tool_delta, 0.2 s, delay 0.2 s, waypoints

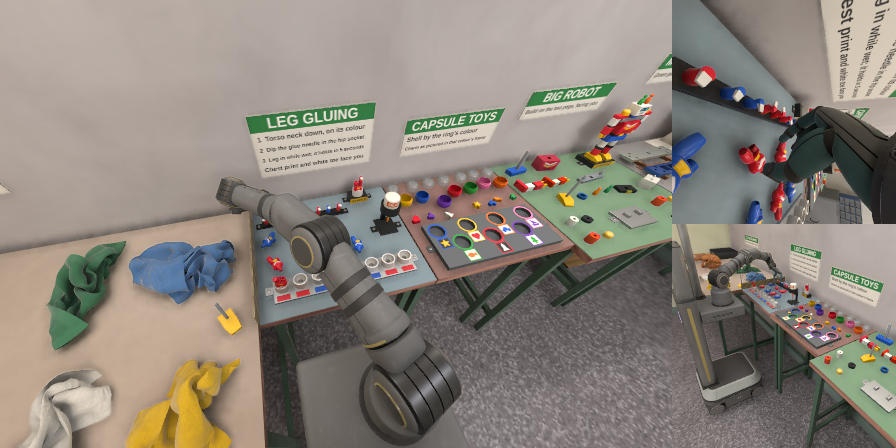R -134 578 531, 44 87 -23, 48 -2 88, 21, tips 13 16 105, 13 63 105, 6 37 62. Base. Head -15 48. Camera 1442, 0 74 67, 100 0 0

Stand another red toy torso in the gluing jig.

R503500504500497498499t501500499i500500500m500500500 B501500500 E503497
